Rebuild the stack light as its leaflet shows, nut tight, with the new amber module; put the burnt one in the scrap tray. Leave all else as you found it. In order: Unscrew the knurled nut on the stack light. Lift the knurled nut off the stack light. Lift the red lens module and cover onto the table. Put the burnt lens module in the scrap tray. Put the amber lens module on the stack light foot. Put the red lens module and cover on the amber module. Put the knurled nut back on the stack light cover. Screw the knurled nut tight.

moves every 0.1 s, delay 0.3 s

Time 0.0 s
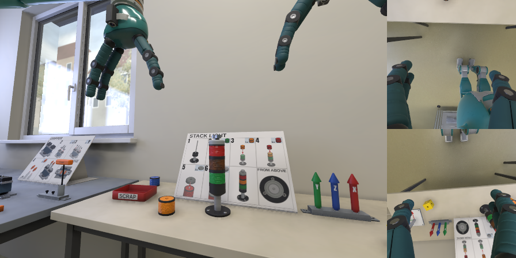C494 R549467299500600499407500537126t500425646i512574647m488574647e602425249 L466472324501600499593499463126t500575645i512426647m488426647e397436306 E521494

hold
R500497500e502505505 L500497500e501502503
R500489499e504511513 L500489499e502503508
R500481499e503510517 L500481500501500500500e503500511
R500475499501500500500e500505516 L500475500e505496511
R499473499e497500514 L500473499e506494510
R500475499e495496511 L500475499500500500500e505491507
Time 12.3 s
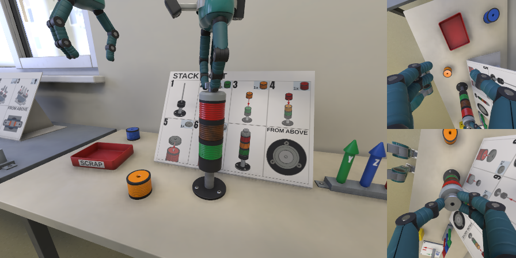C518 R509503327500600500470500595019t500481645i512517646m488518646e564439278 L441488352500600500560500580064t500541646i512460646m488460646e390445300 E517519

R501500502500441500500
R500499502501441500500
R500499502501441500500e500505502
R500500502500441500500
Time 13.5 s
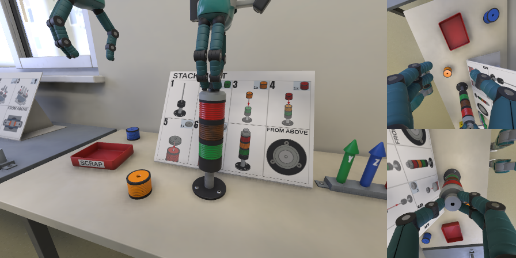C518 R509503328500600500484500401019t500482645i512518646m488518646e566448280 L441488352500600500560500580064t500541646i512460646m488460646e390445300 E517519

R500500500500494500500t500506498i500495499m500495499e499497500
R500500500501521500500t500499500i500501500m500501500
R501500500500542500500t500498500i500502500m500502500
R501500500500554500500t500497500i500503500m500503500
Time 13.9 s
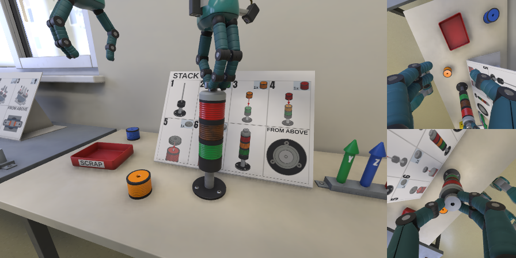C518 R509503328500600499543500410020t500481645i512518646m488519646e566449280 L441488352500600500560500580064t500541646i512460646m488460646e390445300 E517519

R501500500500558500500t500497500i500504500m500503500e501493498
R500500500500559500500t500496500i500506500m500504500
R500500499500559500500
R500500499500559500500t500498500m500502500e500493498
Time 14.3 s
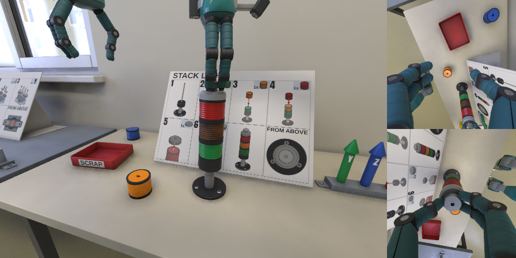C518 R509503328500600500479500402026t500478645i512521647m488522647e566447280 L441487352500600500560500580064t500541646i512460646m488460646e390445300 E517519

R501500500500560501500i500501500
R501499500500560501500e500492498
R500499499499559500500
R500500499500559500500e498492498
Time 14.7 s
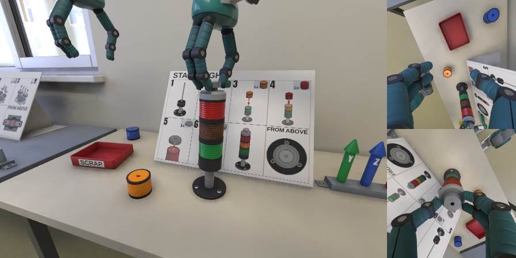C518 R509502328500600500411500455034t500474645i512526647m488525647e566444279 L441487352500600500560500580064t500541646i512460646m488460646e390445300 E517519

R500501499500559500500
R499499500500559501500t500499501e497490498
R499501500500559501500
R500500500500559500500t500499500
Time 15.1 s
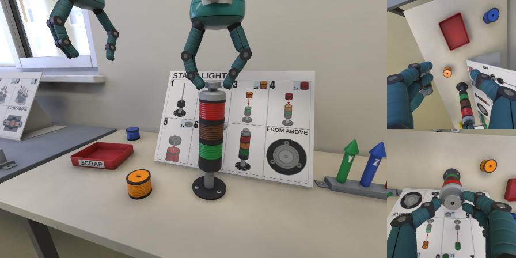C518 R509503328501600500409501542034t500474645i512526647m488525647e565441279 L441488352500600500560500580064t500541646i512460646m488460646e390445300 E517519

R500499499500559500500e498490497
R499500499500559501500
R499499500500559501500e496491497
R499501500500559500500
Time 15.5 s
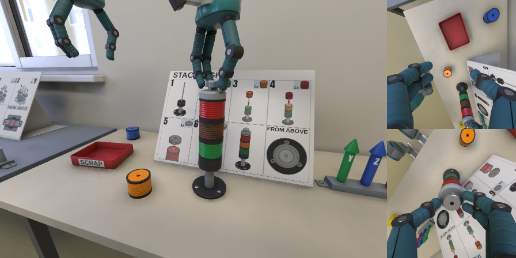C518 R509502328500600500476500597035t500473646i512526647m488525647e564437278 L441487352500600500560500580064t500541646i512460646m488460646e390445300 E517519

R499500501500559500500e494489496
R499500501500559501500
R500499501500560501500e493488496
R500500500500559500500
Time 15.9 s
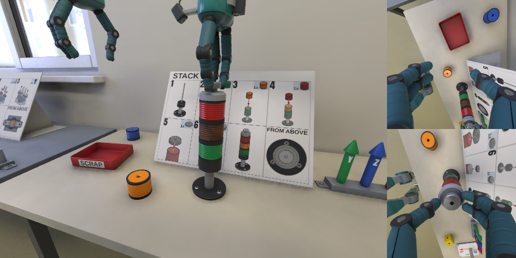C518 R508503327500600500560500580035t500473645i512526647m488525647e562433276 L441488352500600500560500580064t500541646i512460646m488460646e390445300 E517519

R500499501500559500500
R499499501500557501500t500504500i500496500m500495500e491490497
R500500500500548501500t500505500i500495500m500494500
R500500500500536500500t500505500i500495500m500494500
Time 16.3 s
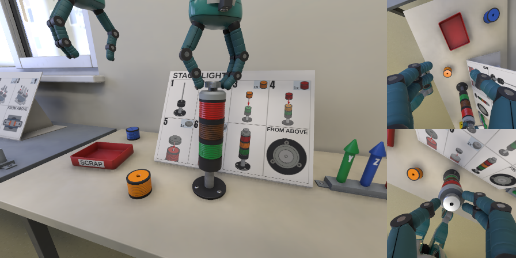C518 R508502328500600500600500502035t500473645i512526647m488526647e559428275 L441487352500600500560500580064t500541646i512460646m488460646e390445300 E517519

R500501500500520500500t500505500i500495500m500494500e495495498
R500500501500506500500t500505500i500495500m500499500
Rt500501500i500495500
Rt500505498i500495498m500493497
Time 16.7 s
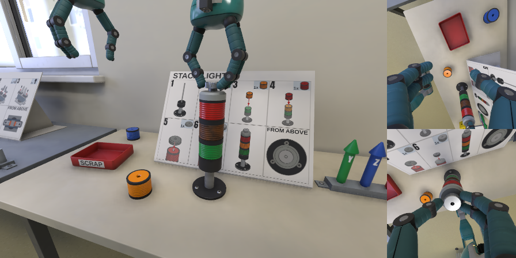C518 R508503328500600500581500441026t500478645i512521647m488521647e556425274 L441488352500600500560500580064t500541646i512460646m488460646e390445300 E517519

R500500500500497500500t500513495i500490496m500486495
R500500500500486500500t500515494i500489495m500486495
R499500500500472500500t500513495i500491496m500488496
R499499500500458500500t500511496i500492498m500490497
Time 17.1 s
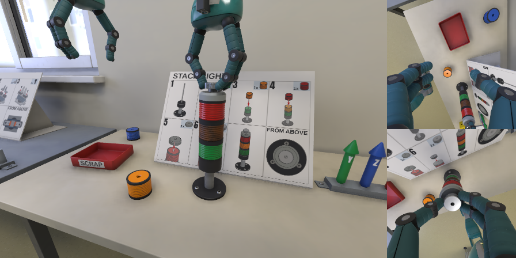C518 R509503328500600500580500440022t500480645i512519647m488520647e556426273 L441488352500600500560500580064t500541646i512460646m488460646e390445300 E517519

R500499499500447500500t500510496i500493498e507508503
R500499499500442500500t500510497m500491497
R500499499500441499500t500511496m500490497e506509503
R501500499501441500500t500512496i500491497m500489497
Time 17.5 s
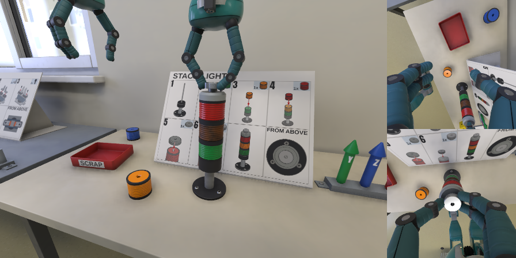C518 R508503328500600500599500486021t500481645i512518646m488519647e559429275 L441488352500600500560500580064t500541646i512460646m488460646e390445300 E517519

R501500499500441500500t500513495m500488496e507508502
R501500500500441499500
R501500500500441499500m500489496
R502499500500440500500e506509503
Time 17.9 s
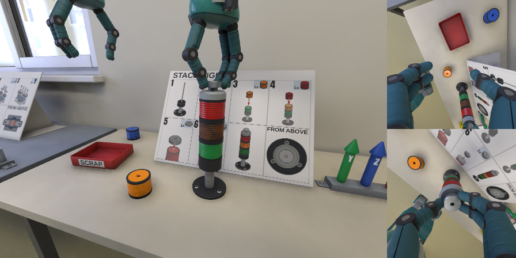C518 R508502327500600500573500568021t500480645i512518646m488519647e562433276 L441487352500600500560500580064t500541646i512460646m488460646e390445300 E517519

R502500500500441500500
R502500501500441500500
R502500501500441500500e503507502
R502500501500441500500
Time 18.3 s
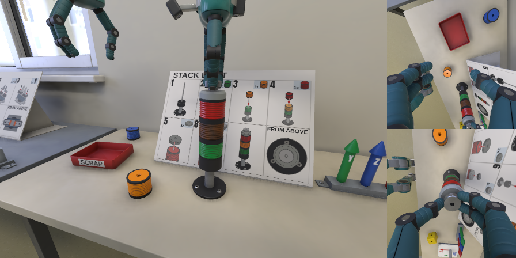C518 R509503327500600500492500600021t500480645i512518646m488519647e564437278 L441487352500600500560500580064t500541646i512460646m488460646e390445300 E517519

R502500501501441499500
R501500502501441499500e501507502
R501500502500441500500
R501499502500440500500e500506502
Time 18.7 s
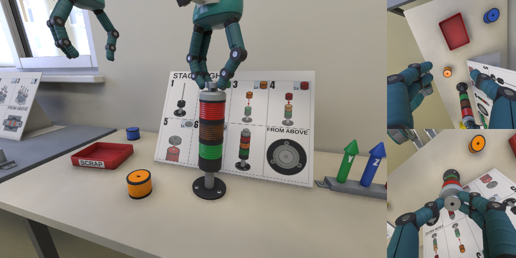C518 R509503327500600500418500557021t500480645i512518646m488519647e566441279 L441488352500600500560500580064t500541646i512460646m488460646e390445300 E517519

R500500502500440500500
R500500502501441499500
R500500501501441500500e500505502
R499500501500441500500
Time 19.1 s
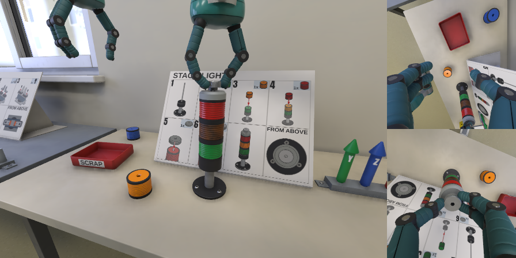C518 R509503328500600500404500471021t500481645i512518646m488519647e566445279 L441487352500600500560500580064t500541646i512460646m488460646e390445300 E517519

R499500501500441499500
R499500501500440500500e498502501
R499500500500442500500
R499500500501452500500
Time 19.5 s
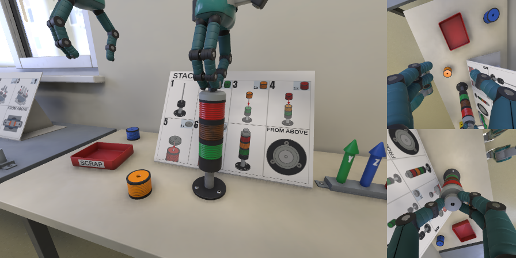C518 R509502328500600500462500407021t500481645i512518646m488519647e566447280 L441488352500600500560500580064t500541646i512460646m488460646e390445300 E517519

R499500500500467500500t500509497i500493498m500492498
R500500500500494500500t500503499i500498499m500497499
R500500499500521500500t500499500i500501500m500501500
R500500499500541500500t500498500i500502500m500502500e500494499
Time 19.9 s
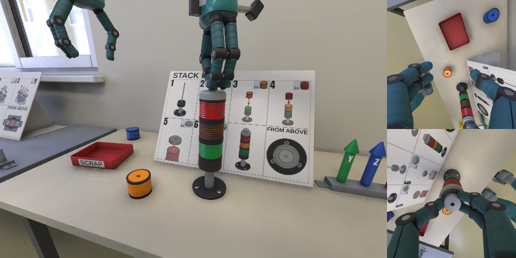C518 R509502328500600500538500407021t500481645i512518646m488519647e566449281 L441487352500600500560500580064t500541646i512460646m488460646e390445300 E517519

R500500500500553500500t500497500i500503500m500503500
R501500500500559500500t500496500i500504500m500504500
R501500500500560500500t500496500i500505500m500504500e500493498
R500500500500559500500
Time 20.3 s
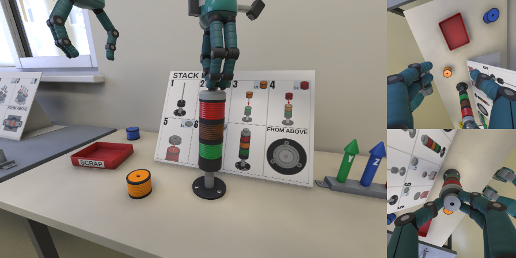C518 R509502328500600500501500400025t500478645i512520646m488521647e566447280 L441487352500600500560500580064t500541646i512460646m488460646e390445300 E517519

R500499500500559500500
R500500499500559501500e501493498
R500499499500559501500
R501500499500560500500
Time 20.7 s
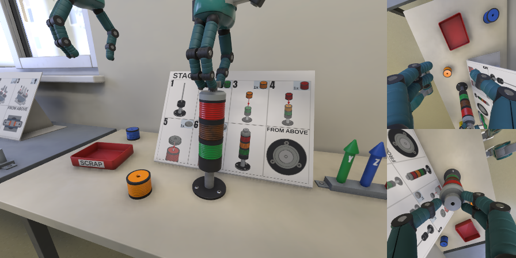C518 R509502328500600500423500437034t500474645i512525647m488525647e565445280 L441488352500600500560500580064t500541646i512460646m488460646e390445300 E517519

R500500500500560500500e498492498
R500500500500559501500
R500500499500559501500e498490498
R500500499499559500500
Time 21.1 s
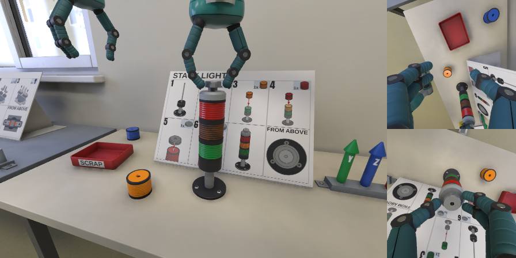C518 R509502328500600500402500521034t500474645i512525647m488525647e565442279 L441487352500600500560500580064t500541646i512460646m488460646e390445300 E517519

R499499500500559500500
R499500500500559500500e497491497
R499500500500559501500
R499499500500559501500e496489497
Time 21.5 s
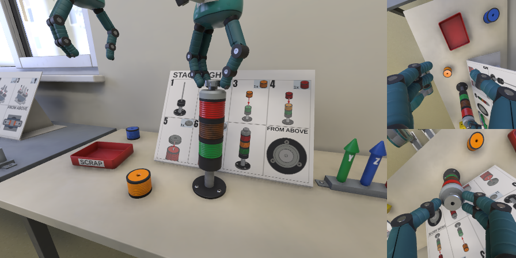C518 R509502327500600500455500589034t500474645i512525647m488525647e564438278 L441487352500600500560500580064t500541646i512460646m488460646e390445300 E517519

R500502500500559500500
R499499501500559500500e494489496 Le500499499
R499501500500559501500
R499499500500559500500
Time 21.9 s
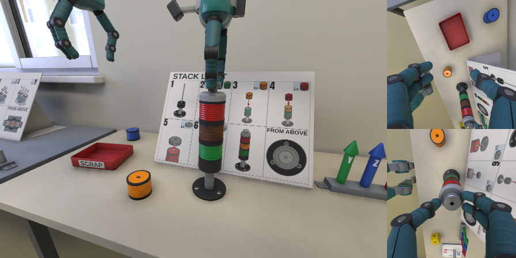C518 R508503327500600500541500591034t500474645i512525647m488525647e562435276 L441489351500600500560500580064t500541646i512460646m488460646e390445300 E517519

R500497501500560500500e492487495
R500501501500559501500 Le500502501
R500500501500557501500t500504500i500496500m500495500
R500501500500548500500i500495500m500494500
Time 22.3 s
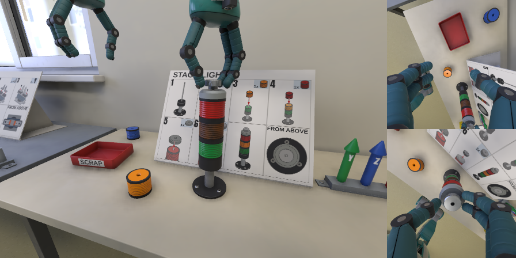C518 R508502328500600500597500524034t500474645i512525647m488525647e559429275 L441487352500600500560500580064t500541646i512460646m488460646e390444300 E517519

R500500500500535500500t500504500i500495500m500494500e492492497
R500500500500519500500t500504500i500495500m500494499
R500499501500507500500t500504500i500495500m500499499
Rt500501500i500499500m500498499
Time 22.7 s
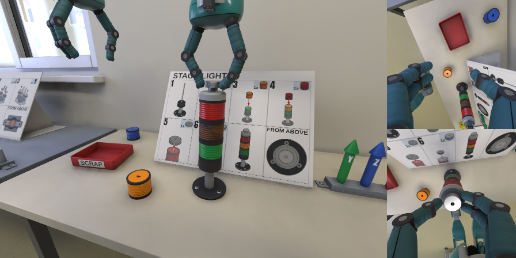C518 R508503328500600500586500449027t500477645i512522647m488521647e556426274 L441488352500600500560500580064t500541646i512460646m488460646e390445300 E517519

R500500500t500504498i500496498m500494498
R500500500500497500500t500509496i500493497m500490497
R500500500500486500500t500510496i500492497m500489497
R499500500500472500500
